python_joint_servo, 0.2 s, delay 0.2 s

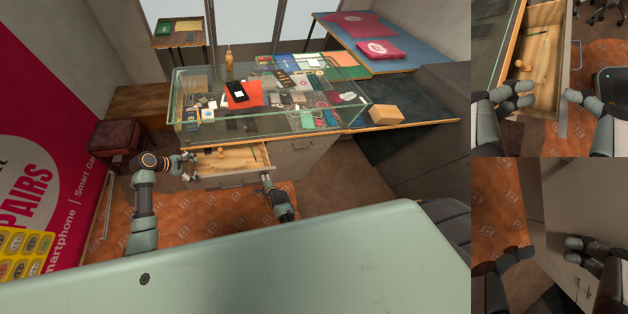R joints -24 -4 97 -7 -34 5, 411 -223 37, 63 -4 -78, 78 -4 63, 39, tips 0 -29 129, 12 27 130, -12 27 130. L joints 4 2 99 40 -87 0, 490 100 195, 23 -62 -75, -96 -2 -27, 40, tips 0 29 129, 12 -28 131, -12 -28 130. Torso joints 772. Base. Camera 119 -13 841, 51 -10 -85, -19 -98 0
right.servo_j([-0.410, -0.076, 1.690, -0.129, -0.599, 0.079])
right.gripper.move(0.039)
right.move_thumb(0.000, -0.029, 0.129)
right.move_index(0.012, 0.027, 0.130)
right.move_middle(-0.012, 0.027, 0.130)
left.servo_j([0.069, 0.028, 1.736, 0.700, -1.522, -0.008])
left.gripper.move(0.040)
left.move_thumb(0.000, 0.029, 0.129)
left.move_index(0.012, -0.028, 0.131)
left.move_middle(-0.012, -0.028, 0.130)
torso.move(0.772)
base.move(0.000, 0.000, 0.000)

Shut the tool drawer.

right.servo_j([-0.160, -0.050, 1.499, -0.115, -0.663, 0.094])
right.gripper.move(0.041)
right.move_thumb(0.000, -0.030, 0.129)
right.move_index(0.012, 0.029, 0.131)
right.move_middle(-0.012, 0.028, 0.130)
left.move_index(0.012, -0.029, 0.130)
